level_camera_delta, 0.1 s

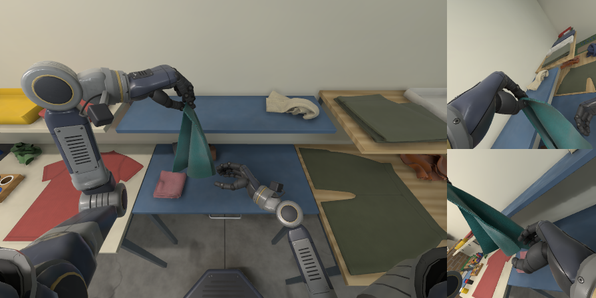R -14 471 300, -98 17 10, 10 -1 100, 40, tips 15 19 124, 21 74 126, 4 74 125, -12 75 121, -28 77 109. L -87 235 360, 48 82 32, -68 57 -45, 0, tips 16 -39 125, 22 -51 126, 8 -52 126, -13 -47 121, -28 -49 110. Base. Head 0 48. Camera 1566, 0 75 67, 100 0 0

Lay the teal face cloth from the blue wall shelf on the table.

R481504501500500500501t500500500l500500500 L500500500t504459477i497524488m498512493r500499501l500500500 B500500500 E500501
